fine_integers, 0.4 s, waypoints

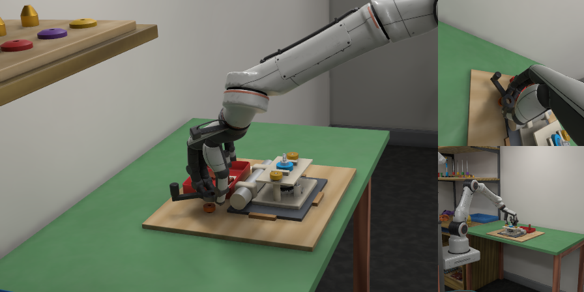R 705 128 58, 1 -6 -100, 90 -43 4, 32, tips 22 39 177, 34 93 178, 9 92 178, -14 57 86, -30 57 77. Base. Camera -66 1254 659, 52 -78 -34, -84 -53 -6
70490,12841,5849,26067,16445,-371,3188,2172,3911,17656,3404,9282,17806,886,9176,17787,-1358,5713,8574,-2968,5708,7735,0,0,0

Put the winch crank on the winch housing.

66302,7720,11970,26087,16437,-370,1636,2257,5367,17345,3299,8622,17632,884,8505,17591,-1462,5914,8065,-3004,5860,7333,-6,2,1
